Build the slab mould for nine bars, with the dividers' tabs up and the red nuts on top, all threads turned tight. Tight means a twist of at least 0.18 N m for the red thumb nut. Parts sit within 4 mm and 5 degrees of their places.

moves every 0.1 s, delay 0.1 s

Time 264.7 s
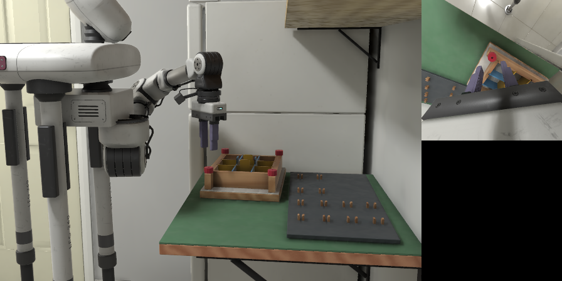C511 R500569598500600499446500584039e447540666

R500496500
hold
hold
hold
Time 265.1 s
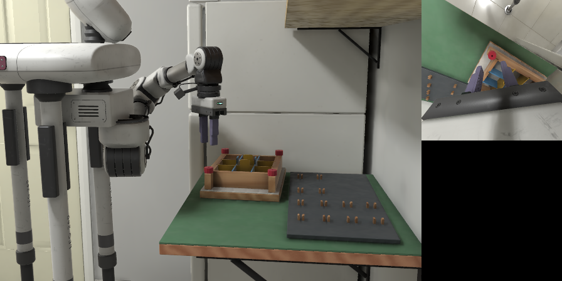C511 R500568598500600499446500584039e447539666

hold
hold
hold
hold
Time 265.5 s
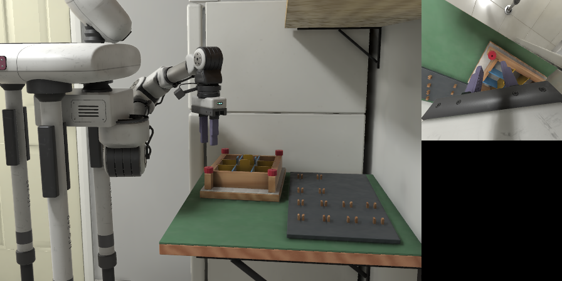C511 R500568598500600499446500584039e447539666

hold
hold
hold
hold
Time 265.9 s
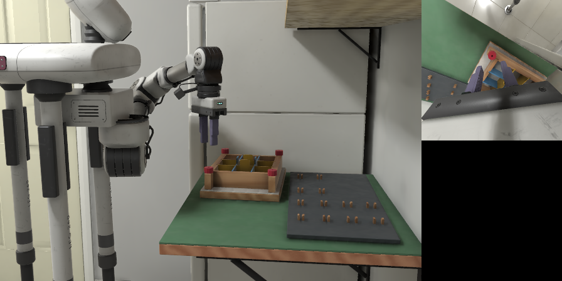C511 R500568598500600499446500584039e447539666

done
